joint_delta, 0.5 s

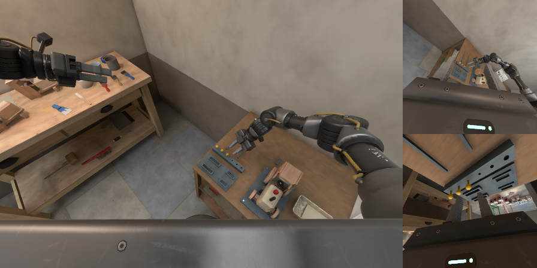R joints 63 29 -97 65 -50 16 13, 528 -182 892, -11 50 -86, -94 -34 -8, 34. L joints 92 73 -80 108 -42 24 -54, 557 316 1334, 44 -75 -50, -43 -66 61, 70. Torso joints 936. Base. Head 0 55. Camera 123 0 1621, 57 0 -82, 0 -100 0

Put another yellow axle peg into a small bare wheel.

R480443505441490494552500 L499500500499501501499500 B500500500
